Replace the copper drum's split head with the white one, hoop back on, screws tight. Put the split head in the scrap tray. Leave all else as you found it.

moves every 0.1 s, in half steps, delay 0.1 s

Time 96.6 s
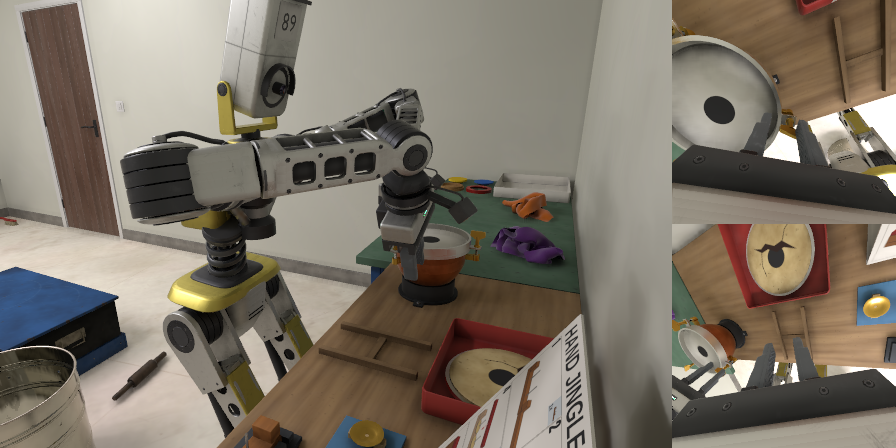C518 R531572408517593533458537417026e453526367 L537585484501600500414500449036e547515554

L519500539498484501500
L537502511503486500500
L543502483502486499500
L528500462500484500500
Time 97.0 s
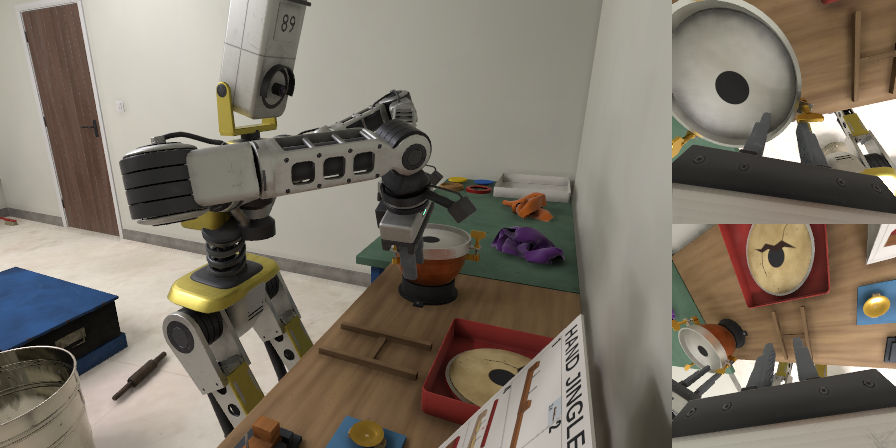C518 R531572408517593533458537417026e453527367 L539586491500600500421500439036e545516562

L506500454500484500500
L476500471500484500500
L457500492499484498500
L452500521500486500500
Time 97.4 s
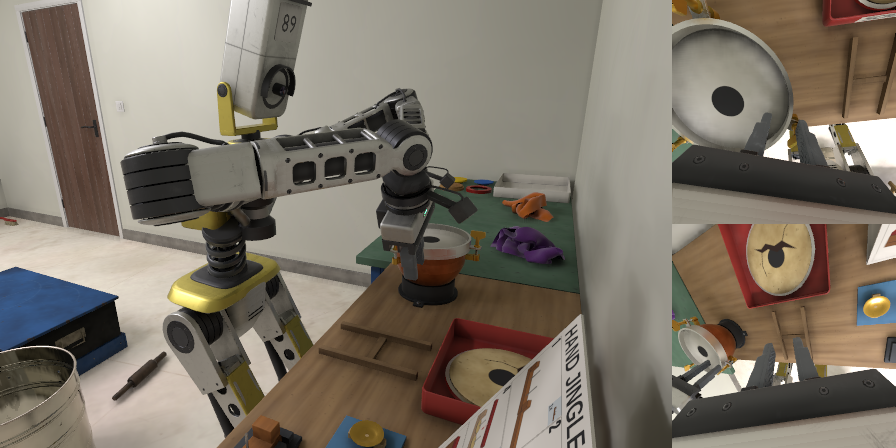C518 R531572408517593533458537417026e454527367 L541586484500600500429500430035e547515554

L462500542501486502500e486494537
L490500547500486500500e485502548
L519500536500484500500e489508543
L540502511501484502500e498508517
